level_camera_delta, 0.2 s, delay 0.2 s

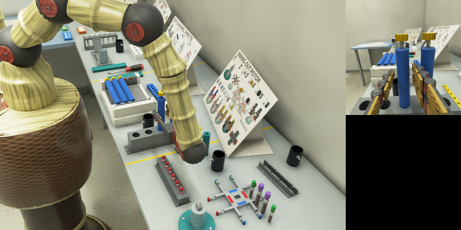R -20 725 1014, -37 14 92, 93 0 37, 41. Base. Camera 886, 2 59 81, 100 -3 0

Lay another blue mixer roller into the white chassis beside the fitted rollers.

R500500500500500500478 B500500500
